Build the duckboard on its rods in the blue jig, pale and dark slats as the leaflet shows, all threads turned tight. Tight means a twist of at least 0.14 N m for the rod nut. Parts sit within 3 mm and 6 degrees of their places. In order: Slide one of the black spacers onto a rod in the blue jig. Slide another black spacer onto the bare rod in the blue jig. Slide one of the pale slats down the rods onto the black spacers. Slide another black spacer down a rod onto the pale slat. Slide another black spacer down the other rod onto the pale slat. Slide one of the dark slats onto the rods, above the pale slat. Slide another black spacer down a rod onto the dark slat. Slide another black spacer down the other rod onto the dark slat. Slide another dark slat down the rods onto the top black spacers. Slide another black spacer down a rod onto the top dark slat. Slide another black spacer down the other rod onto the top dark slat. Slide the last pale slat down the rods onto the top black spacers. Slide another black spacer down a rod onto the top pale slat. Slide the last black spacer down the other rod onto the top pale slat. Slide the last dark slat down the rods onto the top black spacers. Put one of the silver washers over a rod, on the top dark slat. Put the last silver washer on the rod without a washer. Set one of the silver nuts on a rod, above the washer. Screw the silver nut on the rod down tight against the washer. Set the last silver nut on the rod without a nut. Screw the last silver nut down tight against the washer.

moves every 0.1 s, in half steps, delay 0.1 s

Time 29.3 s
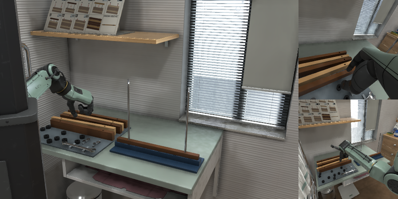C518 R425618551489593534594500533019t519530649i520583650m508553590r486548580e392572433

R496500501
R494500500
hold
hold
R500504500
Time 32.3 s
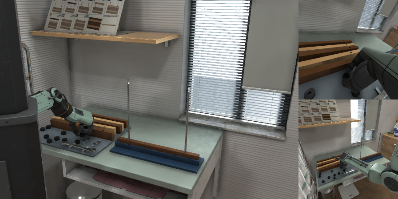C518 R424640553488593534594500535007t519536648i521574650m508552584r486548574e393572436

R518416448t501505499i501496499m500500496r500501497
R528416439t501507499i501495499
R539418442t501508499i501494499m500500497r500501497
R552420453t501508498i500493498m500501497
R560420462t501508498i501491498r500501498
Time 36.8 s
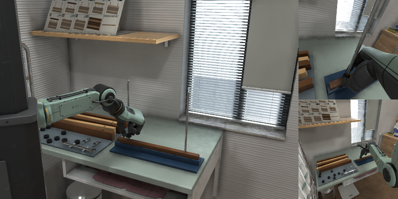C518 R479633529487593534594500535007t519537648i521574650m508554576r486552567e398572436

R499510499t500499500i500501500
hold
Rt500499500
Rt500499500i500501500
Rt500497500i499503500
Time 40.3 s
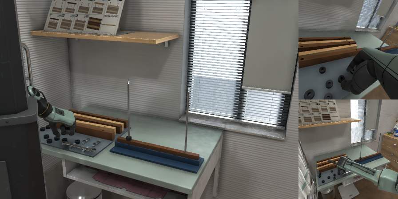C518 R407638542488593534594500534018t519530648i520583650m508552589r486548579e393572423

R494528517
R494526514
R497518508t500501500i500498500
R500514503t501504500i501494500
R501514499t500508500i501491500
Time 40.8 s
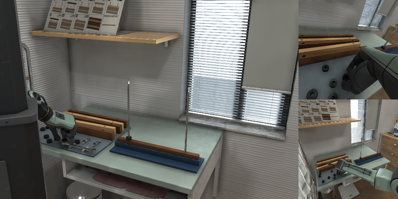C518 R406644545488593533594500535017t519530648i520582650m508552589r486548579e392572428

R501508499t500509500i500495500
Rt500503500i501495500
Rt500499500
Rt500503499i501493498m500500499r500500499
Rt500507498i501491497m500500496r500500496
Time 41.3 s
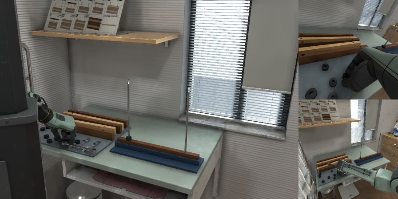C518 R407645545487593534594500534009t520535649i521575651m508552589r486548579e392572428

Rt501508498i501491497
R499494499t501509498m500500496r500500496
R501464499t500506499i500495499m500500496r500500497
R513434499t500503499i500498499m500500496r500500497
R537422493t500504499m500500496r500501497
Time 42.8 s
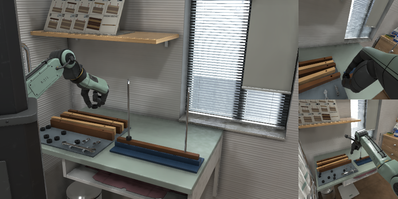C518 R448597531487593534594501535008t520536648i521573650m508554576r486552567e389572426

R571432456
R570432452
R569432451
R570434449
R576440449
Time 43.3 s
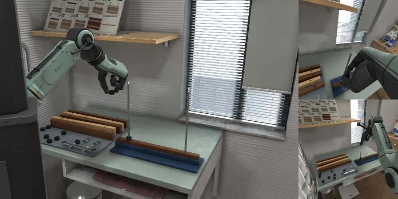C518 R468578517487593534594500535008t520536648i521573650m509554576r486552567e396572434

R581446453
R587456456
R597464460
R599472466
R603482470
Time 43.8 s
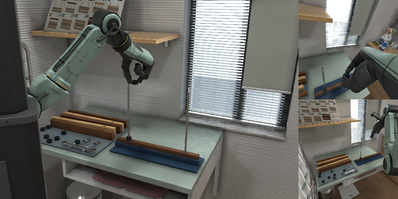C518 R490567506487593534594500535008t520536648i521573650m509554576r486552567e410570441

R604492475
R606498479
R606502482
R607504483
R600504484
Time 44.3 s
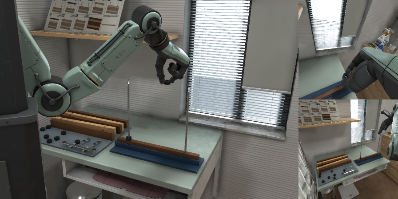C518 R519565500486593533594501535008t520536648i521573650m509554576r486552567e431564444

R580504489
R554504494
R526502495
hold
Rt500509498i501492498
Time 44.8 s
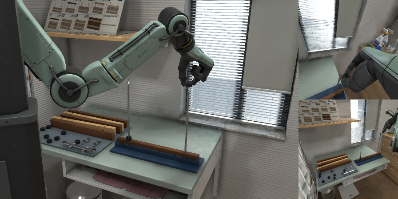C518 R535566497487593533594501535008t520536648i521573650m509554576r486552567e444557444

Rt500506499i501495499
R500500506t500504499i501496499m500500502r500499502
R502502517m500500503r500499503
R503504527m500499504r500499503
R503504530t500505499
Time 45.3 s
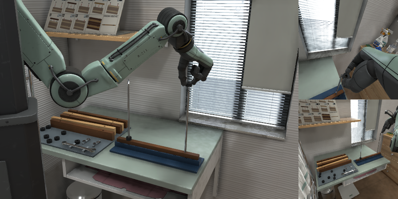C518 R535567499487593534594500535009t520535648i521574650m509553578r486551570e444557445

R502504526
R501506513
R499510501
R499512499
R500518500
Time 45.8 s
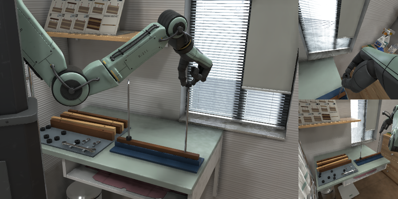C518 R536569503487593533594501535009t520535648i521574650m509553580r486551571e444557447

R500538500
R500562500
R500580500t501505499r500500501
R499590499
R499594499t501506499i500494499
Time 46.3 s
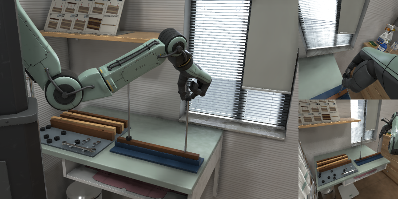C518 R536587503487593533594501535008t519536648i521574650m509553580r486551571e438560445

R499596499t501507499i500493499m500501498r500500498
R500596500t502508498i501492498r500501497
R500596500t502509498i502491497m500501497
R500594500i502490497r500501498
R499594499t501510497m500500498
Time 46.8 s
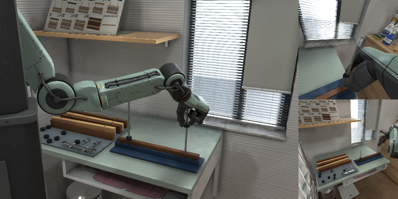C518 R536613503487593533594501535008t520537648i522573650m509554577r486552569e435562444

R499592499
R500584500
R500566500
R500546500t501506499i501493498
R500524500t500502500i500498500
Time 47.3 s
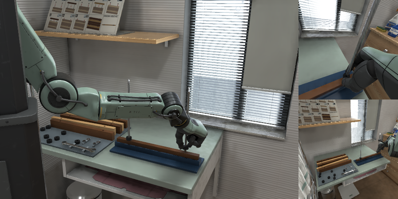C518 R536632503487593533594501535007t520537648i522574650m509554576r486552568e436561444

R499508501t500499500i500501500
hold
Rt500499500i500501500
Ri500501500
Rt501497500i500503500
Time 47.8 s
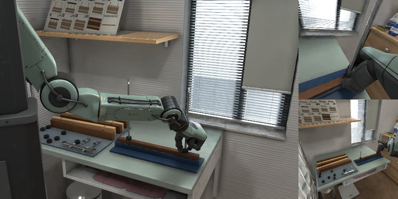C518 R536634503487593533594500535010t520535649i521576651m509554576r486552568e437561445

Rt500494500i499507500m500500502r500498504
Rm500500507r500497507
Rm499501508r500497508
Rt500499500m499500507r500499507
R505494487i499500499
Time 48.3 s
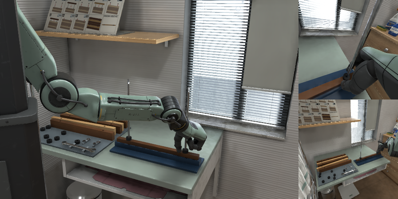C518 R536634503487593533594500535020t520529648i520583651m508554584r486548577e437561445

R514484460m500500503r500500503
R514476444i500498499m500499505
R497472449499496499500t500504499i501495499m500499503
R469472463497490497500t500501500i500500501m500499502
R436474483495486494500i500501500
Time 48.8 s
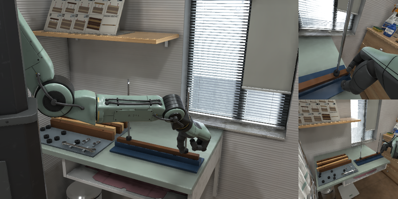C518 R535628492488594532593499538016t520531648i521580650m508552589r486548579e432564440

R410476496493482495500t500503500i500498500m500500499r500500499
R395476504493480495500t500501500i500499500m500500501r500500501
R393480511492480494500t500501500i500498500m500500501r501500500
R393490522492478494500i499500500r500500501
R395498537493478495500
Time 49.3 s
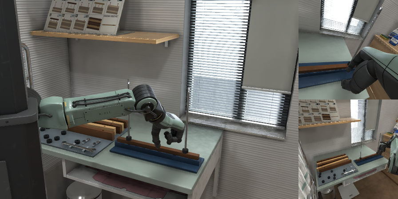C518 R508623493490597523584496553015t520532648i520580650m508552590r487548580e408571436

R399504547493480495500
R401508552493480495500
R403510554494480497500
R404510555494480497500
R407510555495480494500
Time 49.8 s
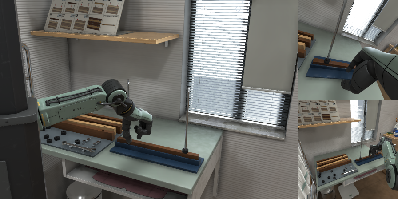C518 R483624505491598515574497567015t520532648i520580650m508552590r486548580e395572432

R406510557495482494500
R407510555496482496500
R415510556496482496500
R434510558494482497500
R458508566494482497500
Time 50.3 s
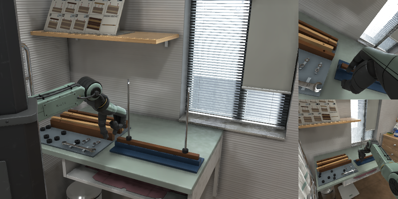C518 R459627521495600507561497579015t520532648i520580650m508552590r486548580e388572427

R484508574496484496500
R509506581496484496500
R530504586494484497500
R538502579496486496500
R530502559497490497500
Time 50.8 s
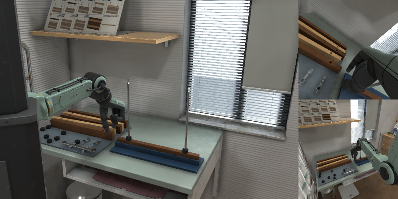C518 R460629542499600501548500588015t520532648i520580650m508552590r486548580e399572441

R518500538499494499500
R508498514
R501498501
hold
hold
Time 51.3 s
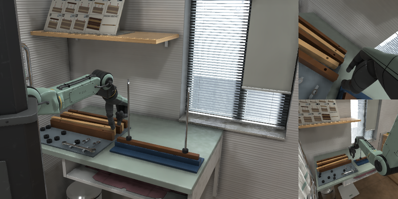C518 R464629549500600499545500589015t520532648i520580650m508552590r486548580e405570449

R500520500
R500538500
R499544499
R499540499
R494530500
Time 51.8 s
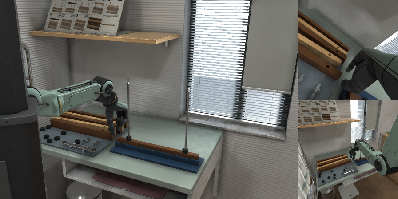C518 R463638549500600499545501589015t520532648i520580650m508552590r486548580e405570450

R488518505
R483508508
R478502509
R478498509
R483498508
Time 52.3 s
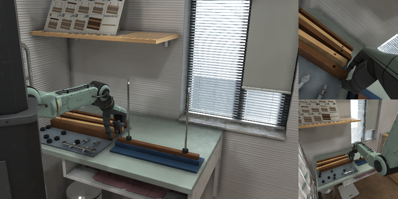C518 R459641550500600499545500589015t520532648i520580650m508552590r486548580e405570450

R491500502
R501502499
hold
hold
hold
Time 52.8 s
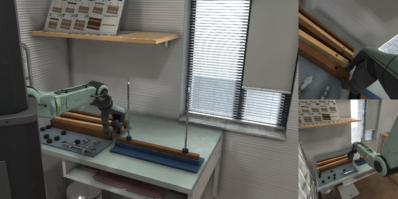C518 R458641551500600500545500589015t520532648i520580650m508552590r486548580e404570450

Rt500502500i500497500
Rt500504500i501496500
Ri501496500
Rt500504500i501496500
Rt500503500i500496500
Rt500503500i500496500
Rt500498500i500496500
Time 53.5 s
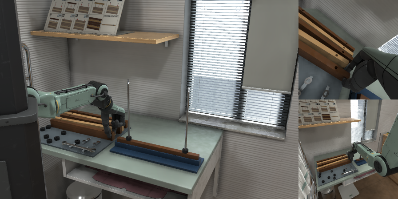C518 R458641551500600500545500589007t520537649i521574650m508552590r486548580e404570450

Rt500503499i500497499
Rt500510497i501491497m500500497r500500497
Rt501517495i502486495m500499496r500500496
Rt502518495i503485495
Rm500500496r500500496
R500498500i503484494m500500496
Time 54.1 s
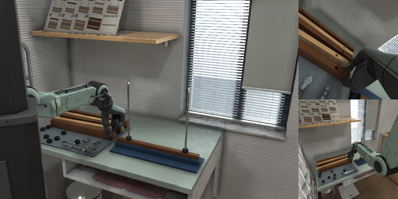C518 R458641551500600500545500589004t520538648i521572650m508552586r486548576e404570450

Rm500500496r500500497
Rt501516495m500500496r500501497
hold
Rm500500496r500501497
R499498496
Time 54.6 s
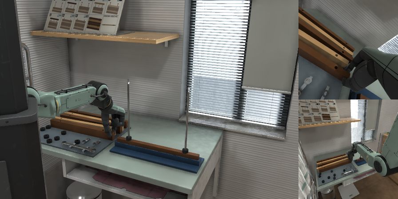C518 R458641551500600500545500589004t520538648i522572650m508552580r486549571e404570450

R496496493m500501497r500501497
R495498488500502500500
R496500490500504500500
R497502494500504500500t501508498i501492498
Rt499500500i500499500m500499501r500500501
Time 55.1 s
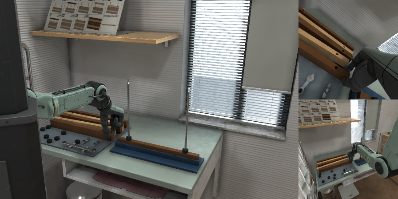C518 R457640549500600500546500589005t520538648i522572650m508553577r486550568e403570448

Rt500499500i500501500
hold
Rt500500499i500501500
Rt500499500
Rt500498500i499502500
Rt500498500
Ri500502500m500500501r500499501
Ri500503500m500498504r500498506
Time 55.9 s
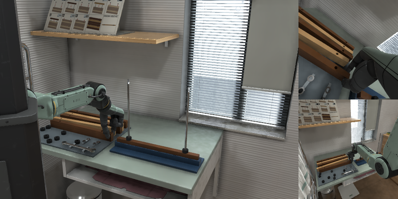C518 R457641549500600500547500588010t520534648i521575650m508552577r486550569e403570448

Rm500500508r500499507
Rt500500501i499502500r500499507
Rm500500504r500500505
Rm500500503
Rm500500503r500500502
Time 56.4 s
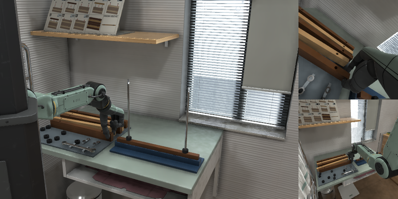C518 R457641549500600500547500588012t520534649i521578650m508551585r487548578e403570448

R499484499
R497456500m500501502
R485444511t500503500i500499500
R465454527500498500500t500507499i500495499m500501500r500500499
R442470543500496500500t500502500i500499500m500501501r500500501
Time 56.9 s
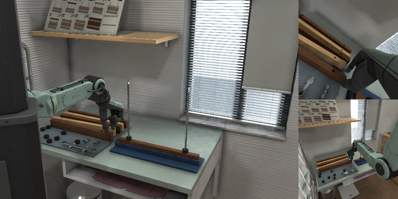C518 R456633550500600500547500588011t520535649i521578650m508552589r486548579e402571447

R425482558500496500500t500499500
R415494564500496500500i500501500r500500501
R412502567501494501500
R414506566501494501500
R418506567501494501500
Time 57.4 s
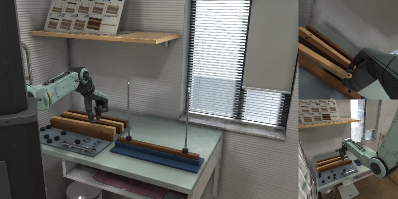C518 R436629565501600500544500590009t520536649i521577650m508553589r486548580e400569454

R427504559
R446502544500496500500
R466502525
R487500509501498501500
hold
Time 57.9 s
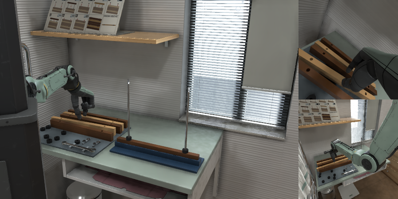C518 R419630579501600500540500592010t520536649i521577650m508553590r486548580e397566465

hold
R500500500
R499502501
R500516500
R500530500
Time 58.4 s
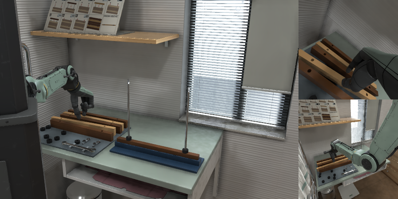C518 R418631580500600500540500592010t520536649i521577650m508553590r486548580e397566465

R499534499
R499528499t500503500
R500524500t500506500i500497501
R500522500
R500512500t500501500i500496500
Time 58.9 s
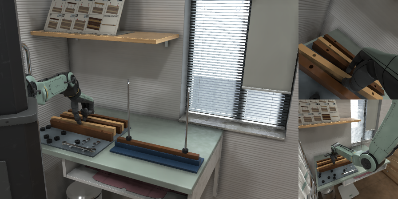C518 R418639579500600500540500592006t520539649i521576651m508553590r486548580e398566466

R500504500t500504498i500495498r500500499
Rt501511496i502489496m500500497r500500497
Rt502518494i503484494m500499496r500500496
R500494500t502519494i503483494
R500466500m500500496r500500496
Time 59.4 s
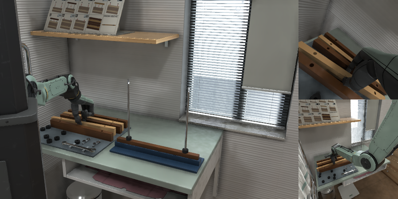C518 R418640579500600500540500592004t520540648i521574650m508553587r487548577e398566466

R503434500i502484495m500500496
R509416495m500500496r500500497
R516412485499496501500m500500496r500501497
R535416470499490501500
R553422457500488500500t502517495m500500496r500501497
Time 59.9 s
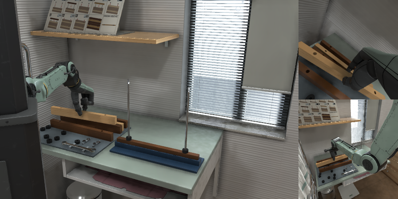C518 R421621577500600500538500593003t519541648i521574650m509553580r486549572e398567462

R560426450500486500500
R562424449499484501500m500501497r500501497
R563424450497486500500
R563426453497488500500
R563424456499488501500i503483494r500501499
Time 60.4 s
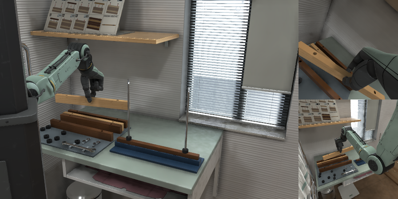C518 R437600563500600501525499597004t519541648i521574650m509554576r486550568e403568457

R563420459499490501500
R564418460497494500500
R565418462499496499500
R564418466499496499500
R564416469
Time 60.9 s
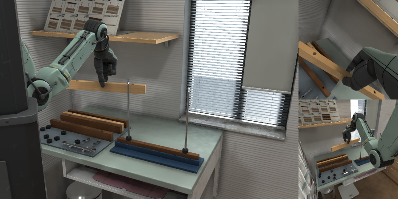C518 R453581553500600501519499598004t519541648i521574650m509554576r486551567e411566460

R565414470
R564414472499502501500
R566416472499504501500
R568422470497504500500
R568438468499506499500
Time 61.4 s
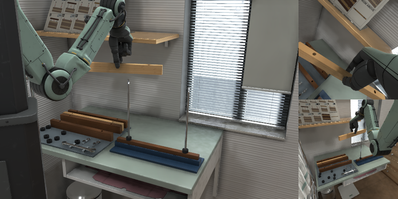C518 R472556544500600501520499598004t519541648i521574650m509554576r486551567e430557469

R568456465500510500500
R568478462499512501500
R568496459500512500500
R568516456499516499500
R569532453499518499500
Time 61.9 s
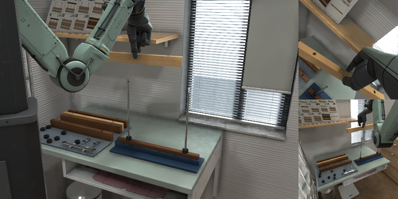C518 R491549533500600501530500596004t519541648i521574650m509554576r486551567e440554466

R569544451500518500500
R564546452501518499500
R551536461500516497500
R535524473499512499500
R516512488
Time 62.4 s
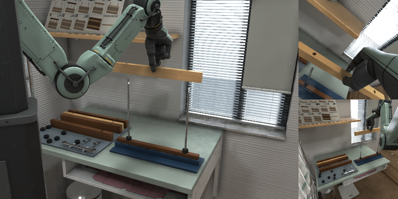C518 R507560521499600500544500590004t519541648i521574650m509554576r486551567e440556458

hold
Rt503517494
hold
R499498499
R497498494500500497500
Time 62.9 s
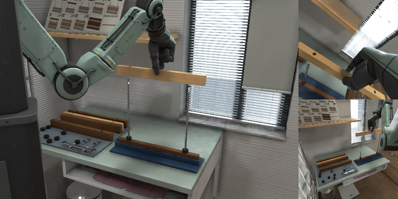C518 R509561520500600500546500589004t520541648i521574650m509554576r486551567e440556458

R493500490
R492502488
R492500488
R493500490500500497500
R495500491
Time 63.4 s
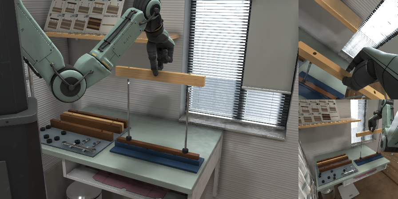C518 R507562518501600500546499589004t520541648i521574650m509554576r486551567e438558456

hold
hold
hold
R500504500501500501500
R501508499503500503500
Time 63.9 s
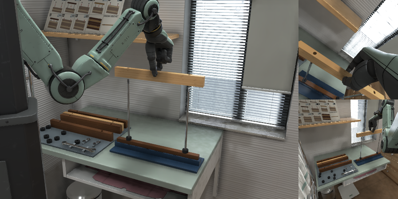C518 R507562517502600500546499589004t520541648i521574650m509554576r486551567e437559455

R501510499
R500510500
R500512500
R499510499
hold
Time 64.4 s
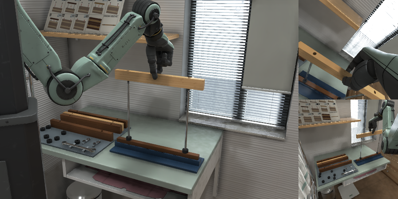C518 R507565517501600501546498589004t520541648i521574650m509554576r486551567e436560454

R500500500
hold
hold
R499522499
R499548499499500499500
